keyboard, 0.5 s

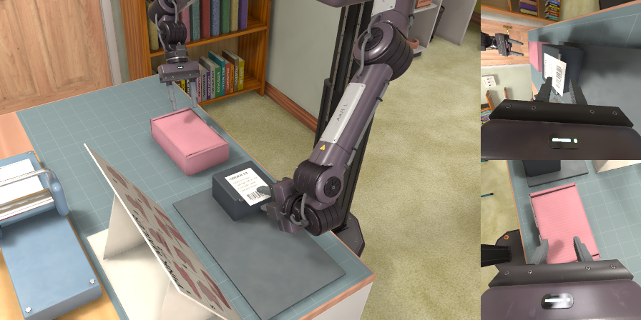R -135 736 1152, 18 82 -53, -92 -5 -39, 50. L 85 758 793, -47 50 73, 27 87 -42, 34. Base. Camera 1711, 2 63 78, 100 -4 0

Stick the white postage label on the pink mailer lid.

R> a68 f5 s12 k9 e15 l5 x8 L> a7 r7 w10 x8
